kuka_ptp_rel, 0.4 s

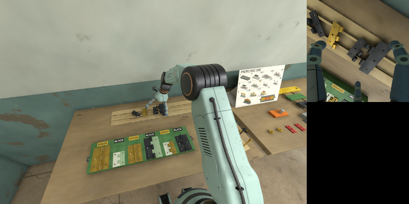R joints 0 43 78 16 54 80, 585 49 915, -1 21 -98, 0 -98 -21, 142, tips 0 -88 143, 76 44 143, -76 44 143. Torso joints 285. Base. Head -12 46. Camera 51 194 1538, 68 -14 -72, -20 -98 0

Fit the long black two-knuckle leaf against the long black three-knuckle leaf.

PTP_REL {A1 -0.01, A2 1.51, A3 -2.56, A4 -0.27, A5 1.10, A6 0.40}
